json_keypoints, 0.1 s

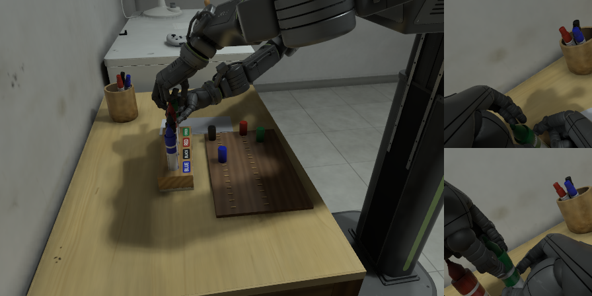R 563 -38 828, 47 82 -34, 87 -50 0, 6, tips 14 25 104, 13 51 105, 6 38 53, -8 36 47, -19 35 43. L 562 -37 871, 2 -14 -99, -100 -9 0, 26, tips 12 -20 104, 20 -58 106, 6 -58 106, -8 -34 55, -18 -32 50. Base. Camera 555 682 1195, -13 -83 -54, -99 16 -1
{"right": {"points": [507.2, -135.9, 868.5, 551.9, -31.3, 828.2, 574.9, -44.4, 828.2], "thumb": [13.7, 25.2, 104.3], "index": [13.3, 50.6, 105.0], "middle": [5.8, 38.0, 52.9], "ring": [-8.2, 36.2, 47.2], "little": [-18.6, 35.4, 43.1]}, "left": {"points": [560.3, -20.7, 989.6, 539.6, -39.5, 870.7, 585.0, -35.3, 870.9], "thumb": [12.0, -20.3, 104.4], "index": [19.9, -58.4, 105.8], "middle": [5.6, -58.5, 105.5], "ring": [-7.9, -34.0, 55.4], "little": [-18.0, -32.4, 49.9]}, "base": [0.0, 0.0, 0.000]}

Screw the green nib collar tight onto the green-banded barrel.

{"right": {"points": [507.2, -136.1, 868.7, 554.6, -33.1, 828.3, 572.0, -43.0, 828.3], "thumb": [15.8, 44.1, 97.9], "index": [15.9, 32.4, 97.4], "middle": [5.8, 38.1, 52.9], "ring": [-8.2, 36.3, 46.9], "little": [-18.3, 35.4, 43.1]}, "left": {"points": [561.0, -21.0, 989.0, 544.8, -38.0, 870.1, 579.3, -36.4, 870.2], "thumb": [13.0, -25.3, 104.4], "index": [19.9, -51.1, 105.4], "middle": [5.6, -52.5, 105.5], "ring": [-7.9, -34.0, 55.5], "little": [-17.8, -32.4, 49.6]}}
